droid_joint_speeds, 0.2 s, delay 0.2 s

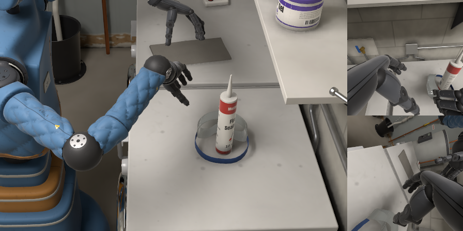R joints 94 49 -74 107 94 -56 -51, 564 -133 168, 53 6 -85, -12 99 0, 68, tips 17 4 124, 27 89 125, 6 89 125, -16 89 121. L joints 110 29 -82 107 64 -75 108, 577 14 260, 14 -53 -84, -97 -26 0, 90, tips 17 6 124, 28 -99 125, 6 -100 125, -17 -100 121. Torso joints 295. Camera 471 -1382 1194, 4 74 -67, 100 -4 1

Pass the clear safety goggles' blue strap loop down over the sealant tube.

done
